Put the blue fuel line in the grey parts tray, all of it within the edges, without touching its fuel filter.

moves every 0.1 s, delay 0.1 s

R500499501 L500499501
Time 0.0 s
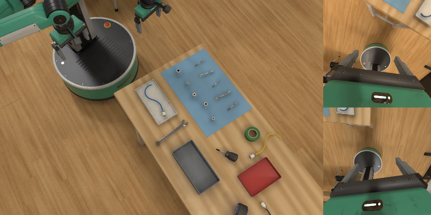C568 R416747408500600500433500426110e328706381 L483775457500600500432500426110e533730536

B503500502
B512500509
B523500518
B535501526
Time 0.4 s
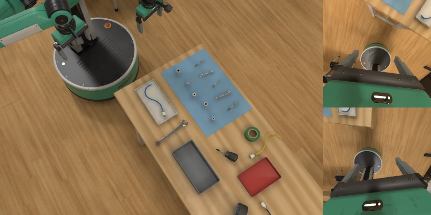C568 R419746407501600500434500425110e331706379 L486774457501600500433500425110e534730536

B544502533
B551502539
B555502543
B557502543
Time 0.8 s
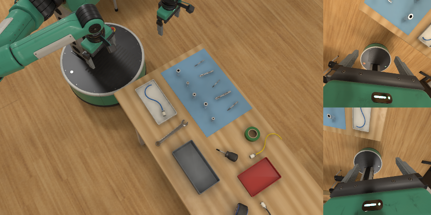C568 R447747399500600500442500419110e358706364 L508775456500600500441500419110e546731539

B555502542
B551502539
B544501534
B536501527
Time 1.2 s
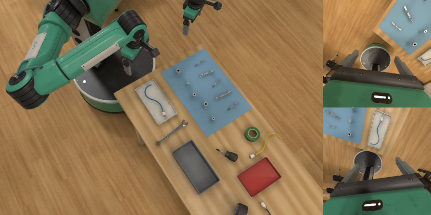C568 R479747393500600500452500412110e395706348 L533775457500600500451500413110e561730544

B525501519
B513500510
hold
hold
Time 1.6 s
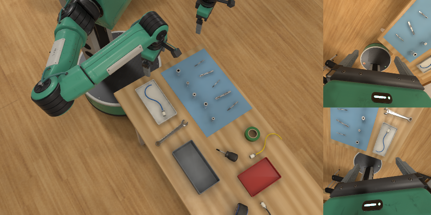C568 R492747393500600500456500410110e414706342 L543775458500600500455500411110e568730547

R498499501
hold
hold
hold
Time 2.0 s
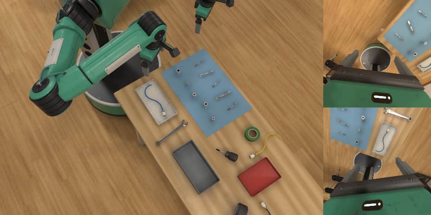C568 R491747393500600500456500410110e414706342 L542775458500600500455500411110e568730547

hold
R500511497500502500500
R502525492500505500494
R503538487500508500500
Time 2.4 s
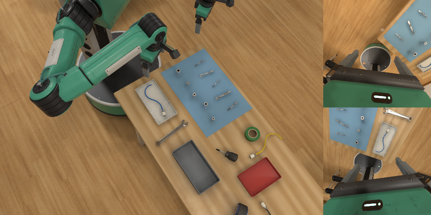C568 R492750392500600500454500411108e414707341 L542775458500600500455500411110e568730547

R503542486500509500486e496516495
R503545485500511500500
R503545486499512500485
R503546486499512500500
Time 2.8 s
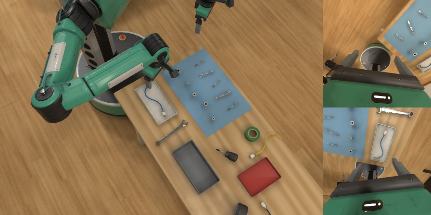C568 R493771384500600500440500420075e412717339 L542775458500600500455500411110e568730547

R503545486500512499490
R503544486500511499500e499515497
R502542488500509500500e503512498
R502533492500506500500e503509498
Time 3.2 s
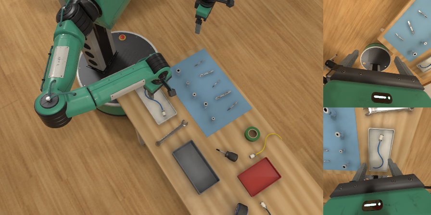C568 R495788379500600500429500429065e411722337 L542775458500600500455500411110e568730547

R501523496500504499500
R500512499499502499500
R499506500
R500501501
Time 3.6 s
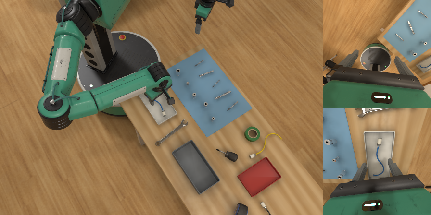C568 R495797377500600500426500433065e412725337 L542775458500600500455500411110e568730547

hold
hold
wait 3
R499498502
hold
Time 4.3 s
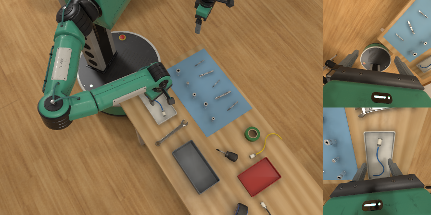C568 R495797377500600500426500433065e412726337 L542775458500600500455500411110e568730547

R500498502
hold
hold
R500510500500501500461
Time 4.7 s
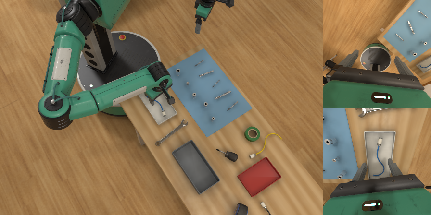C568 R495797377500600500426500433065e412725337 L542775458500600500455500411110e568730547

R500520499
R500526499
R500524499500501500500
R500519500
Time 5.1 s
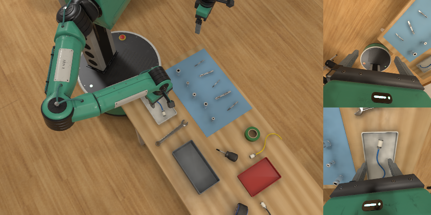C568 R496805376500600500425500433065e414728336 L542775458500600500455500411110e568730547

R499513501
R499507502
R498507500500500501462
hold
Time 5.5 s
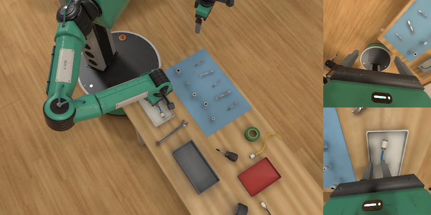C568 R496808377501600501425501434016e414730336 L542775459500600500455500411110e568730547

R497507499
hold
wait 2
R497493500500499501513e501493501
R497480499500498501540e497491501
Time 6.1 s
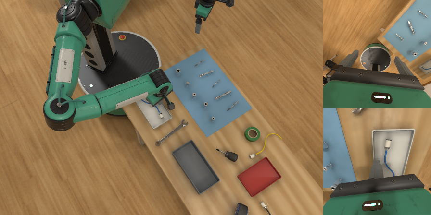C568 R496808377501600501425502434000e414730336 L542775459500600500455500411110e568730547

R493477496499495500540
R486484492499493501522
R486493492499495501500
R491497495
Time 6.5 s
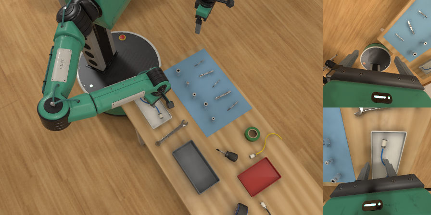C568 R493802374500600501429501429045e409728336 L542775458500600500455500411110e568730547

hold
hold
R500499501500499500500
hold
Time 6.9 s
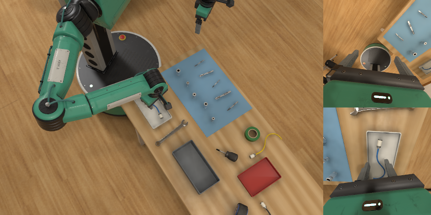C568 R491801373500600500430500428045e407729337 L542775458500600500455500411110e568730547

R499499501500500500500
R499500501500500500481
R498505500
R496511499499499500500
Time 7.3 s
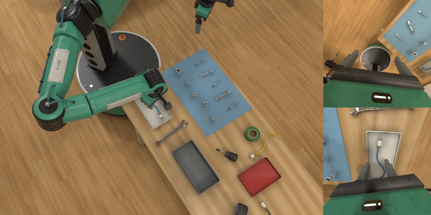C568 R491801373500600500431500428042e407729337 L542775458500600500455500411110e568730547

R496513499
R498513500
R500511501
R502510502
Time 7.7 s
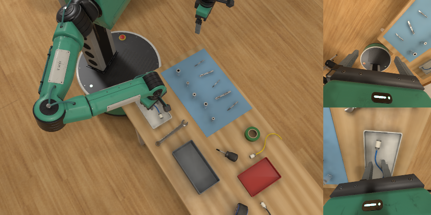C568 R490807372500600500432500427026e406731336 L542775458500600500455500411110e568730547

R502507503
R502504503
R500502502
hold
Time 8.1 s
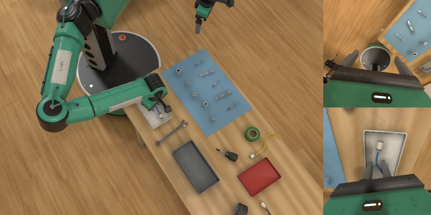C568 R491810373500600500432500427026e408731336 L542775458500600500455500411110e568730547

hold
R500499501500500500474
hold
hold
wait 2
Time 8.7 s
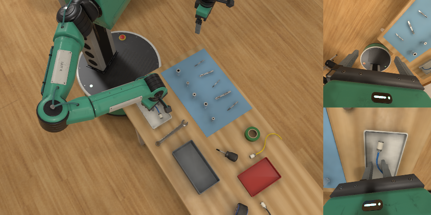C568 R491811373500600500432500427026e408732336 L542775458500600500455500411110e568730547

hold
hold
hold
hold
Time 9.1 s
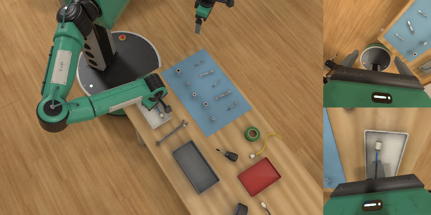C568 R491811373500600500432500427004e408732336 L542775458500600500455500411110e568730547

hold
hold
R499489501
R499477501e497491501
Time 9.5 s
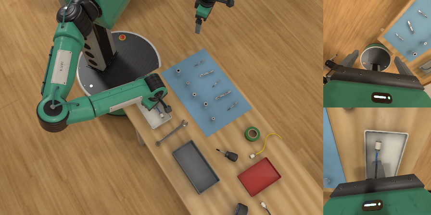C568 R491809373500600500432500427004e408731336 L542775458500600500455500411110e568730547

R500462501e494487501
R501452499500501500500e495486502
R506450490e498487502
R512455479500502500500e502488502
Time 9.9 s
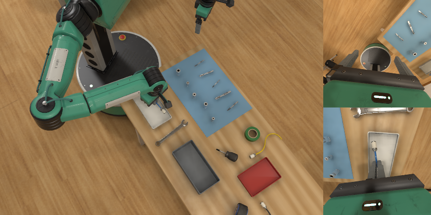C568 R491794372500600500431500428004e406727337 L542775458500600500455500411110e568730547

R519469467500503500500e507491501
R524483458e514492501
R526494453499502501500e519495500
R527498452499503500500
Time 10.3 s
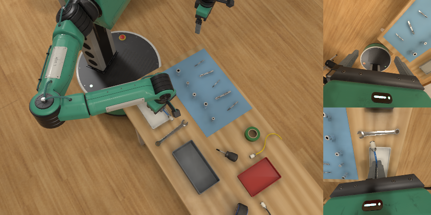C568 R500783357500600501429500430004e407723337 L542775458500600500455500411110e568730547

R527499453499503500500
R527499452499503499500
R527500452499503499500
R527502452499503499500e531497503
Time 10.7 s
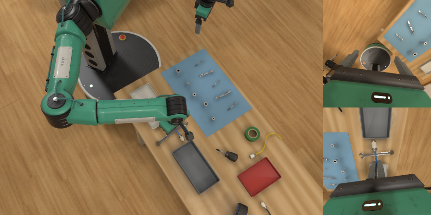C568 R511783336500600501426500433004e416723337 L542775458500600500455500411110e568730547

R527503452499503500500
R527503452
R527505453499502500500
R526506454499502499500
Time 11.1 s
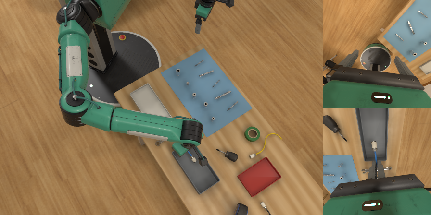C568 R522784316499600501424500435004e430722339 L542775458500600500455500411110e568730547

R522506461499502499500
R516504471
R510502483
R505501491
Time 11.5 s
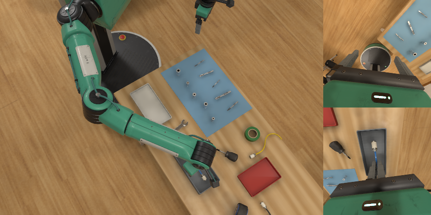C568 R531786301500600501422501437004e445726342 L542775458500600500455500411110e568730547

hold
R500500500
hold
hold
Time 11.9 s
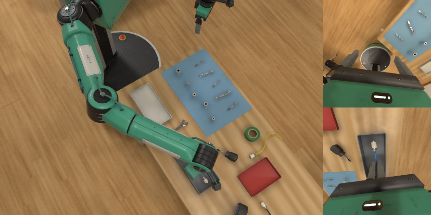C568 R532787299500600500422500437004e448727343 L542775458500600500455500411110e568730547

hold
R501511502
R503524502
R503534502499500501500
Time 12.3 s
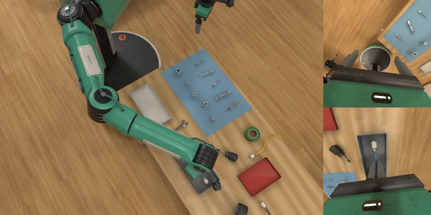C568 R532790300500600500422500437004e449728343 L542775458500600500455500411110e568730547

R502535501
R501533503
R502528504e510513503
R503520505
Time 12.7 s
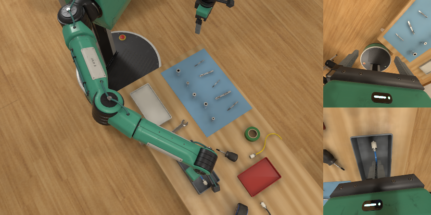C568 R533805300499600500422499437004e451734344 L542775458500600500455500411110e568730547

R504513505
R502506504
hold
hold
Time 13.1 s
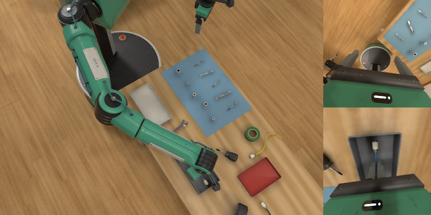C568 R535810301499600499422499437004e453737344 L542775458500600500455500411110e568730547

hold
hold
hold
hold
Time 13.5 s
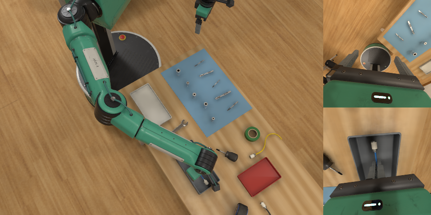C568 R535810301499600499422499437004e453737344 L542775458500600500455500411110e568730547

hold
R500499502500500500520
hold
hold
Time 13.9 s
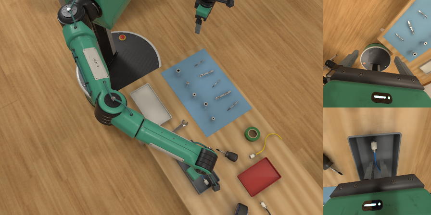C568 R535810301499600500422499437024e453737344 L542775458500600500455500411110e568730547

hold
R499495501
R499486501
R499475501
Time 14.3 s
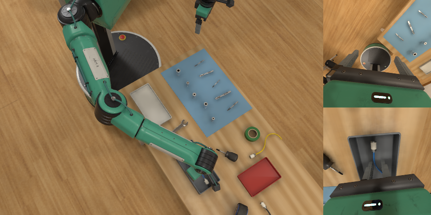C568 R535809301499600500422499437024e453737344 L542775458500600500455500411110e568730547

R499462502
R500454502500499500514
R500450502
R500452502500500500540
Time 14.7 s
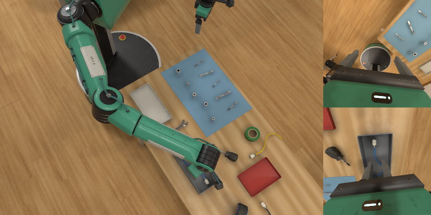C568 R535793301500600500423500436037e452731344 L542775458500600500455500411110e568730547

R500457501500500500540
R499466501500500500521
R499481501
hold
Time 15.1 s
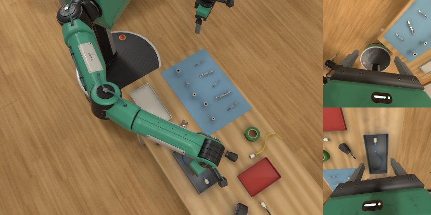C568 R535778301500600500423500437080e452724345 L542775458500600500455500411110e568730547

hold
hold
hold
hold
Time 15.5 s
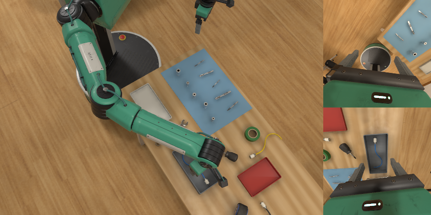C568 R535778301500600500423500437080e452723345 L542775458500600500455500411110e568730547

hold
hold
hold
hold
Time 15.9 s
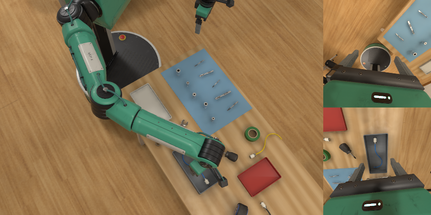C568 R535778301500600500423500437080e452723345 L542775458500600500455500411110e568730547

R499498502
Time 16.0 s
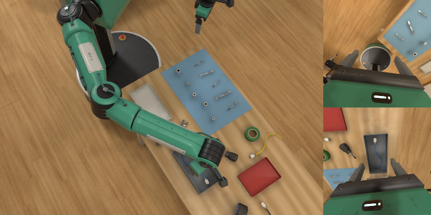C568 R535778301500600500423500437080e452723345 L542775458500600500455500411110e568730547

done
